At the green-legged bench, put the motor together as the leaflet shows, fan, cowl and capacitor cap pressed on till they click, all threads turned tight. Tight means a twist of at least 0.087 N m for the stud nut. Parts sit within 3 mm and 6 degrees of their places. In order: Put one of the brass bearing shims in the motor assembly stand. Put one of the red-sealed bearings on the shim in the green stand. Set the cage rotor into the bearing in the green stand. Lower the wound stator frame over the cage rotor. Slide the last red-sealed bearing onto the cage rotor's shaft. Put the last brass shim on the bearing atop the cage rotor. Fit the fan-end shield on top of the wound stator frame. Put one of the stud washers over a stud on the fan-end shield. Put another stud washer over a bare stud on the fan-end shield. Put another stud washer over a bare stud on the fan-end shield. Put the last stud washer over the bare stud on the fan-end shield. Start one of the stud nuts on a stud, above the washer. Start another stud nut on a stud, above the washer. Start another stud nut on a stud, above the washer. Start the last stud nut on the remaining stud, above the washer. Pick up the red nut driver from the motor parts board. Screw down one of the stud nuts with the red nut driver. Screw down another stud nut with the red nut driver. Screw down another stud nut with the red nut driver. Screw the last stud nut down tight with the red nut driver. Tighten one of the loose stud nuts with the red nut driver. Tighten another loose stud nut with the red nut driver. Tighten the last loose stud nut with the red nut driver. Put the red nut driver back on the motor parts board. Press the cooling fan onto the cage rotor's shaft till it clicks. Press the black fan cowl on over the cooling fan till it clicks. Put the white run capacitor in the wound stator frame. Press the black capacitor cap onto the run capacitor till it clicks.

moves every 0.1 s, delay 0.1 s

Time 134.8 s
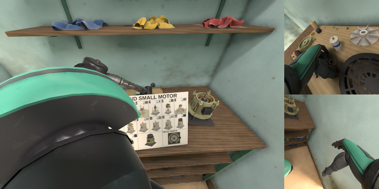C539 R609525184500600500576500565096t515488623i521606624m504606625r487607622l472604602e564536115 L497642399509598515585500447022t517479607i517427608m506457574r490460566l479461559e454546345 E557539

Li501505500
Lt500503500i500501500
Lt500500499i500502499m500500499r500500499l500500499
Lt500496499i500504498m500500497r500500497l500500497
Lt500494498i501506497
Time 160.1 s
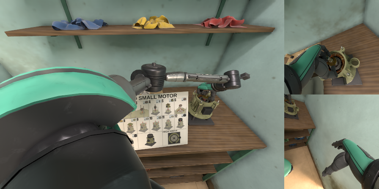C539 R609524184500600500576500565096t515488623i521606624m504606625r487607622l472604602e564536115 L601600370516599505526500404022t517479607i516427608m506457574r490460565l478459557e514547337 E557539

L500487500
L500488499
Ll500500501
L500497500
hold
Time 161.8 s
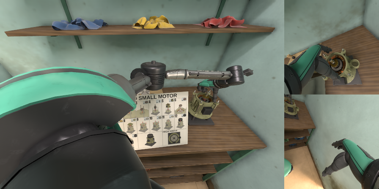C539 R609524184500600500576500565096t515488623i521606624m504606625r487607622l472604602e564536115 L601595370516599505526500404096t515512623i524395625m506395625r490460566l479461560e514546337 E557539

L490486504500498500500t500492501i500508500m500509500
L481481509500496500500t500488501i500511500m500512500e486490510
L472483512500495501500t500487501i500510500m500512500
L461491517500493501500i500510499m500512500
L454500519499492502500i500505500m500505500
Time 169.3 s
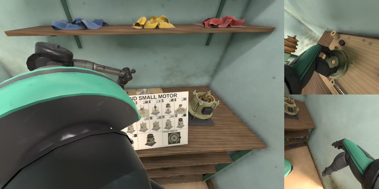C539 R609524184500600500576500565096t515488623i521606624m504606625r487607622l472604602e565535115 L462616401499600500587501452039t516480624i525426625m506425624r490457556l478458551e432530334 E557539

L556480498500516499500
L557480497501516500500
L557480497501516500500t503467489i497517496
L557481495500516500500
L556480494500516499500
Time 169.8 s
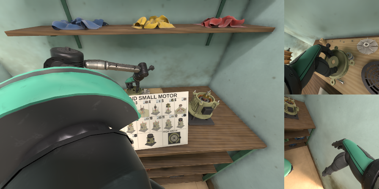C539 R609524184500600500576500565096t515488623i521606624m504606625r487607622l472604602e565535115 L491607400499600500570501429039t516480624i525426625m506425624r490457556l478458551e439534339 E557539

L556480493500516499500
L555480492500516500500
L556480490500516500500
L555480489501515500500e530505510
L555480488501515499500
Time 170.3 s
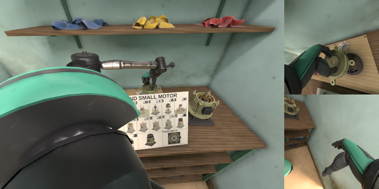C539 R609524184500600500576500565096t515488623i521606624m504606625r487607622l472604602e565536115 L520597396499600500548500412039t516480624i524425625m506425624r490457556l478458551e452540345 E557539

L555480487500516499500
L555481486500516500500
L555481485500515500500
L554481484500515499500
L554481483500515499500
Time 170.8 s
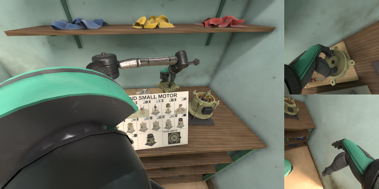C539 R609524184500600500576500565096t515488623i521606624m504606625r487607622l472604602e565535115 L548588390499600500522500403039t516480624i524425625m506425624r490457556l478458551e470542348 E557539

L554480482501515499500
L554481481501515499500
L553483480500515499500e538494495
L551486480500514500500e538492493
L547492481500513500500
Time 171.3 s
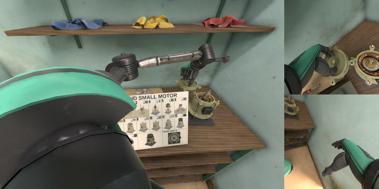C539 R609524184500600500576500565096t515488623i521606624m504606625r487607622l472604602e564535115 L576579381500600500496500400039t516480624i524425625m506425624r490457556l478458551e490541347 E557539

L541500482501512500500
L534503485501510499500
L528504488500508499500
L521504490500506499500
L515503492500505499500
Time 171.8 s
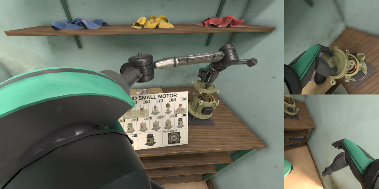C539 R609524184500600500576500565096t515488623i521606624m504606625r487607622l472604602e564535115 L596579373499600500477500403039t516480624i524425625m506425624r490457556l478458551e505541343 E557539

L510501495
L506500497500502499500
hold
L500499499
L500499500
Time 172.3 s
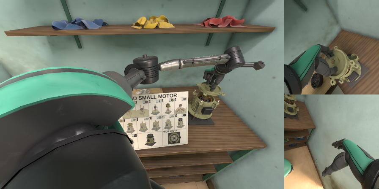C539 R609524184500600500576500565096t515488623i521606624m504606625r487607622l472604602e564535115 L601580370500600500471500404039t516480624i524425625m506425624r490457556l478458551e508541341 E557539

hold
hold
hold
L499501499500499500500
L498503499
L499504499500499501500
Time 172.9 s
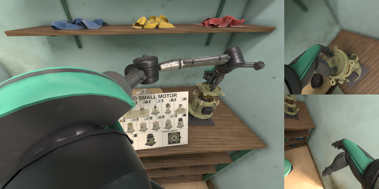C539 R609524184500600500576500565096t515488623i521606624m504606625r487607622l472604602e564535115 L601581370500600500472500404039t516480624i524425625m506425624r490457556l478458551e508542341 E557539

L499504499t504467489i497518496
L500504499
L499505499
L500504500
L500504500
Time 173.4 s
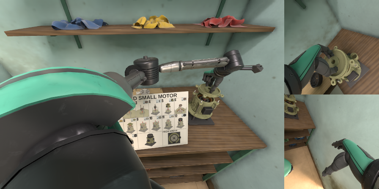C539 R609524184500600500576500565096t515488623i521606624m504606625r487607622l472604602e564535115 L601584370499600500473500404039t517480624i524425625m506426624r490457556l478458551e508543341 E557539

L500504500
L499505499
L499504499
L500504500
L500504500
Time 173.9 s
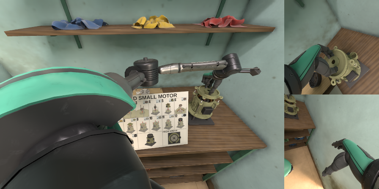C539 R609524184500600500576500565096t515488623i521606624m504606625r487607622l472604602e564535115 L601586370500600500473500404039t517480624i524425625m506426624r490457556l478458551e508544341 E557539

L500505500
L499504499
L499504499
L500504500t501467489
L500505500
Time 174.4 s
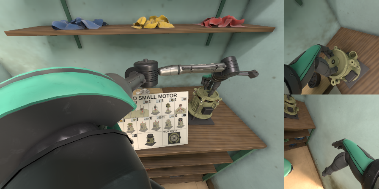C539 R609524184500600500576500565096t515488623i521606624m504606625r487607622l472604602e564535115 L601589370500600500473500404039t517480624i524425625m506426624r490457556l478458551e508545341 E557539

L500504500
L499504499
L499504500
L500505500
L500505500e500499500
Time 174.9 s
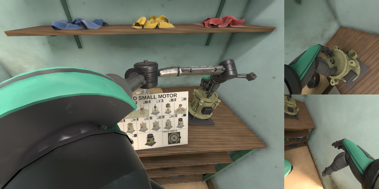C539 R609524184500600500576500565096t515488623i521606624m504606625r487607622l472604602e564535115 L601592370499600500473500404039t516480624i524425625m506425624r490457556l478458551e508546341 E557539

L500504499
L499503500
L500504500
L500503500
L500502499
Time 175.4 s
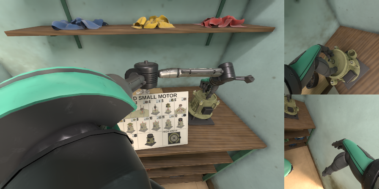C539 R609524184500600500576500565096t515488623i521606624m504606625r487607622l472604602e564535115 L601595370500600500473500404039t516480624i524426625m506426624r490457556l478458551e508547341 E557539

hold
hold
L500499500
hold
hold
hold
L500499500
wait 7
Lt502473493i498514497m500514496
Lt501490498i499506499m500505499
Lt500501500i500499500m500499500
Lt500501500
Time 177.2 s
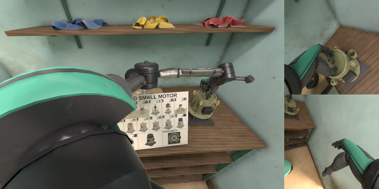C539 R609524184500600500576500565096t515488623i521606624m504606625r487607622l472604602e565535115 L601595370500600500473500404040t516480624i524425625m506425625r490457556l478458551e508547340 E557539

Lt500501500i500498500m500498500
Lt500501500i500498500m500498500
Lt500505500i500495500m500495500r500500501l500500501
Lt500509500i500492500m500491500r500502504l500500503
Lt500507500i500495500m500494500r500501503l500501503
Lt500503500m500498500r500502506l501502506
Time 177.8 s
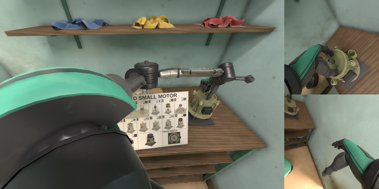C539 R609524184500600500576500565096t515488623i521606624m504606625r487607622l472604602e565535116 L601595370500600500473500404056t515488624i524417626m506417625r490458558l478459553e508547341 E557539

Lr500501505l500501503
Lr500500504l500500503
Lr500500502l500500502
L499498500r500500502
L499496500
L500493500r500500502
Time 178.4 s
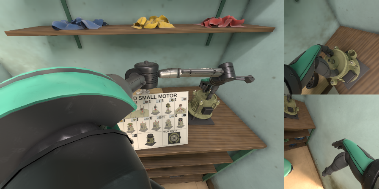C539 R609524184500600500576500565096t515488623i521606624m504606625r487607622l472604602e564535116 L601595370500600500473500404058t515490624i524417625m506417625r490459564l478460558e508547341 E557539

L500491499l501501501
L500490499
L499491500
hold
L500498500
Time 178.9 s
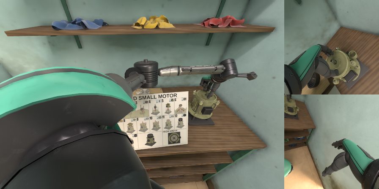C539 R609524184500600500576500565096t515488623i521606624m504606625r487607622l472604602e565535116 L601591370500600500473500404058t515490624i524417625m506417625r490459566l479461559e508545341 E557539

hold
hold
Lt503498501i500498500m500500501
Lt526486500i500488499m500490502r500500502l500500501
Lt549462489i501466492m500469500r498494531l500501511
Lt552440471i503447476m499448490r494455554l493482538
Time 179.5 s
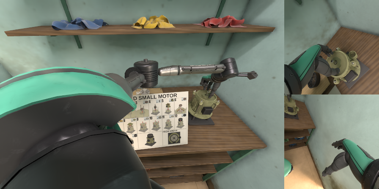C539 R609524184500600500576500565096t515488623i521606624m504606625r487607622l472604602e564535116 L601590370500600500473500404058t521487625i524414625m506415626r490459566l479461560e508545341 E557539

Lt526428456i502457477m498447481r491411539l482441540
Lt493437457i501477484m498465482r491403503l481417514
Lt483462473i500493493r499440483l485437493
Lt488486490i500496496m500493493r500480487l496470484
Lt498503506i501504503m500517511r501501500l500493494
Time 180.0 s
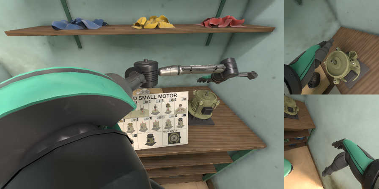C539 R609524184500600500576500565096t515488623i521606624m504606625r487607622l472604602e564535115 L601590370500600500473500404027t560398575i526361602m504352608r481362604l460384592e508545341 E557539

Lt494511514i502512510m500573516r504545518l502515510
Lt485517518i502524518m501606482r508591498l511561511
Lt475519513i502521514m501586447r508593459l517581480
Lt480513507m501540445r505557438l515562455
Lt488507502i500509504l509525457
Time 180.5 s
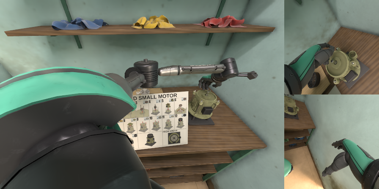C539 R609524184500600500576500565096t515488623i521606624m504606625r487607622l472604602e565535116 L601590370500600500473500404000t545413593i529380616m505454597r489448605l469439601e508545341 E557539

Lt497503501i500506503l503501478
Lt500503500m500499494r500499496l501499493
L500498500t500502501m500499495
L500493500t500502500
L500489500
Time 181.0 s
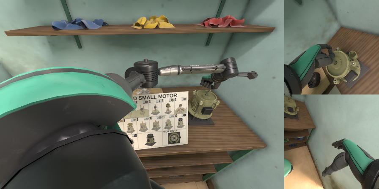C539 R609524184500600500576500565096t515488623i521606624m504606625r487607622l472604602e565535115 L601590370500600500473500404000t533422595i529390621m505460564r490462559l478463555e508545341 E557539

L500487500
L500487500
L500489500
L500492500
hold
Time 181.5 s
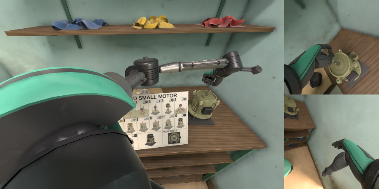C539 R609524184500600500576500565096t515488623i521606624m504606625r487607622l472604602e565535116 L601584370500600500473500404000t533422594i529390621m505460564r490462559l478463555e509543341 E557539

L500498500
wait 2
Le499494501
Le499487502
L499500500e497478503
Le499478502
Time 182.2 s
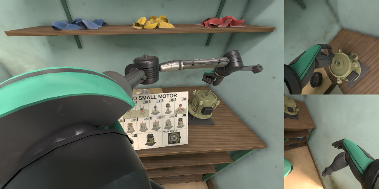C539 R609524184500600500576500565096t515488623i521606624m504606625r487607622l472604602e564535115 L601583370500600500473500404000t533422594i529390621m505460564r490462559l478463555e508540341 E557539

Le498477501
Le500477500
Re501500501 L499501501e501477498
Le502477497
Le503477496
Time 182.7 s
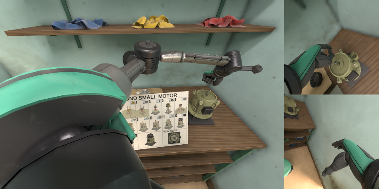C539 R609524184500600500576500565096t515488623i521606624m504606625r487607622l472604602e565535116 L601583370500600500473500404000t533422594i529390621m505460564r490462559l478463555e508529342 E557539

hold
L499499500e502491498
hold
hold
hold
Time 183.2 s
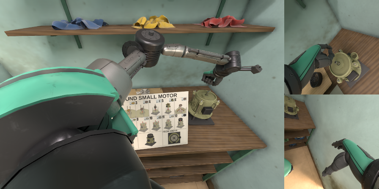C539 R609524184500600500576500565096t515488623i521606624m504606625r487607622l472604602e565536116 L601583370500600500473500404000t533422594i529390621m505460564r490462559l478463555e509522340 E557539

L496502504
L491506509
L484510516
L478514522499500500500
L472518528
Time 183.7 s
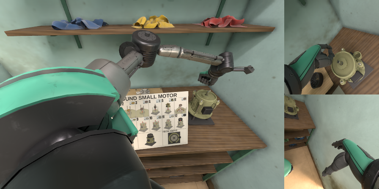C539 R609524184500600500576500565096t515488623i521606624m504606625r487607622l472604602e565536116 L596586374500600500473500404000t533422594i529390621m505460564r490462559l478463555e506523342 E557539

L467522533
L465524535e472507509
L464526536
L465527536500501500500
L465528536
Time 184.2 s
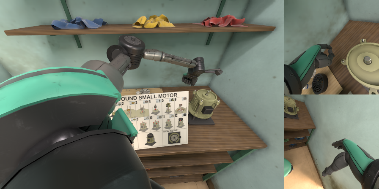C539 R609523184500600500576500565096t515488623i521606624m504606625r487607622l472604602e565535116 L580598391500600500472500404000t533422594i529390621m505460564r490462559l478463555e493527347 E557539

L465528536
L464529536e485510503
L464529536500500500500
L465528536
L466528535
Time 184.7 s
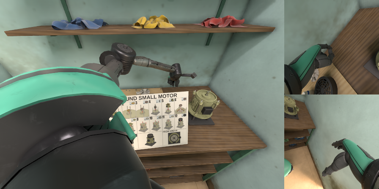C539 R609524184500600500576500565096t515488623i521606624m504606625r487607622l472604602e565536116 L562613410500600499472499404000t533422594i529390621m505460564r490462559l478463555e484534349 E557539

L467526534
L470524531
L473522527
L478518522
L482514519500501500500
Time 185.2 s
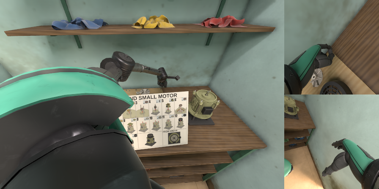C539 R609524184500600500576500565096t515488623i521606624m504606625r487607622l472604602e565536115 L546625425499600499472499404000t533422594i529390621m505460564r490462559l478463555e483541349 E557539

L487511514
L490508510
L493505507
L496503505
hold
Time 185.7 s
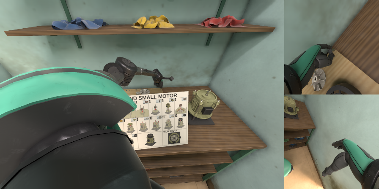C539 R609524184500600500576500565096t515488623i521606624m504606625r487607622l472604602e565536116 L540630431499600499471499404000t533422594i529390621m505460564r490462559l478463555e485547348 E557539

L499501501
L500500500
hold
L500500500
L500504503500500499500
L501509505
L501512505
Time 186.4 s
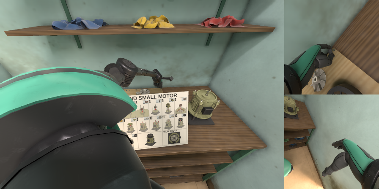C539 R609524184500600500576500565096t515488623i521606624m504606625r487607622l472604602e565536116 L540631432499600499471499404000t533422594i529390621m505460564r490462559l478463555e486548347 E557539

L500513503501500500500
L500511502
L500507501
L500504500
hold
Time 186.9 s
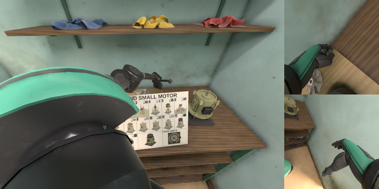C539 R609524184500600500576500565096t515488623i521606624m504606625r487607622l472604602e565536116 L540637434500600500471500404000t533422594i529390621m505460564r490462559l478463555e491554345 E557539

hold
hold
L500501501
hold
L500502500
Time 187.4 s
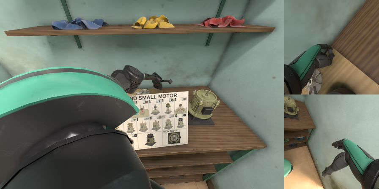C539 R609524184500600500576500565096t515488623i521606624m504606625r487607622l472604602e565536116 L540637434500600500471500404000t533422594i529390621m505460564r490462559l478463555e492555345 E557539

L500502500
hold
hold
hold
L500502497i499500500
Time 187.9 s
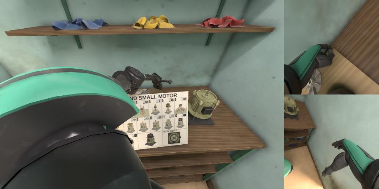C539 R609524184500600500576500565096t515488623i521606624m504606625r487607622l472604602e565536116 L540637434501600501471501404000t533422594i529390621m505460564r490462559l478463555e492555344 E557539

L499502493
L498502490
L497502487
L496502485i500503501
L496502484
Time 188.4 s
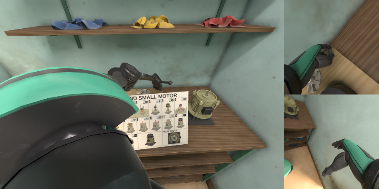C539 R609524184500600500576500565096t515488623i521606624m504606625r487607622l472604602e565536116 L540638431501600501471501404000t533422594i528388620m505460564r490462559l478463555e487551346 E557539

L497502485i500504502
L497503485i500504502
L497503486i500505502
L497503488
L498503490
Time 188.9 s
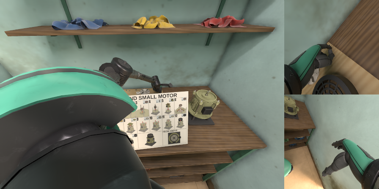C539 R609524184500600500576500565096t515488623i521606624m504606625r487607622l472604602e565536116 L538638424501600501471502404000t533422594i529386620m505460564r490462559l478463555e479547348 E557539

L499503493i500508503
L499503495i500509503
Li500510503
Li500511504
hold
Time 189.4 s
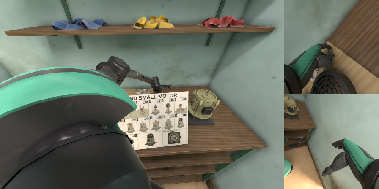C539 R609524184500600500576500565096t515488623i521606624m504606625r487607622l472604602e565536116 L538638422501600501471502404000t533422594i529387620m505460564r490462559l478463555e477546348 E557539

hold
L499495499i499511504
L496490499i499512504
L488484500
L478480502i500497499
L464482505i500492498
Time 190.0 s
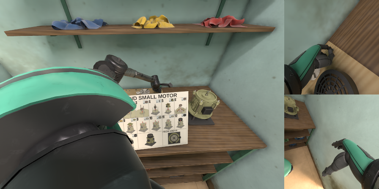C539 R609524184500600500576500565096t515488623i521606624m504606625r487607622l472604602e564536115 L536635421500600501471501404000t533422594i528399624m505460564r490462559l478463555e473544348 E557539

L452487506i500492497
L445492507
L444493507499500500500
L444495507
L446498507
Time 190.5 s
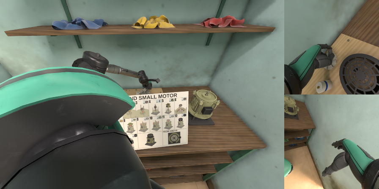C539 R609524184500600500576500565096t515488623i521606624m504606625r487607622l472604602e565536116 L513629424500600500471500404000t533422594i528391621m505460564r490462559l478463555e455540346 E557539

L451502506499500501500
L457506505
L464507505
L471507504
L478505503
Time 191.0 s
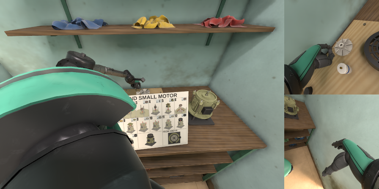C539 R609524184500600500576500565096t515488623i521606624m504606625r487607622l472604602e565536116 L490629427499600499471499404000t533422594i528390621m505460564r490462559l478463555e444539342 E557539

L484504502
L489502501
L493501501
hold
L499501500
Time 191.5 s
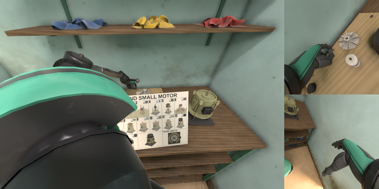C539 R609524184500600500576500565096t515488623i521606624m504606625r487607622l472604602e565536116 L481632428499600499471499404000t533422594i528390621m505460564r490462559l478463555e442539341 E557539

hold
L500500500
L500500501
L501505504
L501511507500499499500
